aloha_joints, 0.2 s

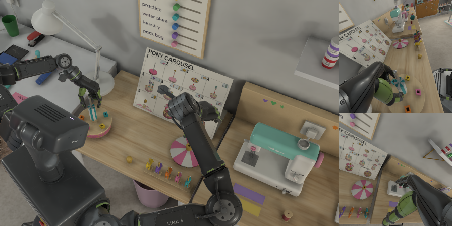R joints 109 38 -75 106 -103 98 -115, 484 -129 360, 0 0 -100, 100 0 0, 96, tips 15 -12 123, 21 106 124, 4 106 125, -13 107 122, -28 104 102. L joints 51 88 -64 98 128 -60 -41, 373 378 102, -25 -27 -93, -74 67 0, 28, tips 15 -17 124, 15 -76 125, 7 -43 74, -10 -41 64, -22 -40 57. Torso joints 356. Base. Camera -104 -564 1329, 45 43 -78, 72 -69 3
[0.891, 1.542, -1.112, 1.703, 2.240, -1.051, -0.721, 0.29, 0.015, -0.017, 0.124, 0.015, -0.076, 0.125, 0.007, -0.043, 0.074, -0.010, -0.041, 0.064, -0.022, -0.040, 0.057, 1.902, 0.665, -1.302, 1.842, -1.790, 1.704, -2.012, 1.00, 0.015, -0.012, 0.123, 0.021, 0.106, 0.124, 0.004, 0.106, 0.125, -0.013, 0.107, 0.122, -0.028, 0.104, 0.102, 0.356, 0.000, 0.000, 0.000]

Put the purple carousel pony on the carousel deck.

[0.932, 1.495, -1.072, 1.650, 2.206, -1.118, -0.677, 0.30, 0.015, -0.017, 0.124, 0.015, -0.077, 0.125, 0.006, -0.044, 0.074, -0.010, -0.041, 0.065, -0.022, -0.040, 0.059, 1.901, 0.665, -1.302, 1.842, -1.790, 1.703, -2.013, 1.00, 0.015, -0.012, 0.123, 0.021, 0.106, 0.124, 0.004, 0.106, 0.125, -0.013, 0.107, 0.122, -0.028, 0.104, 0.102, 0.356, 0.000, 0.000, 0.000]
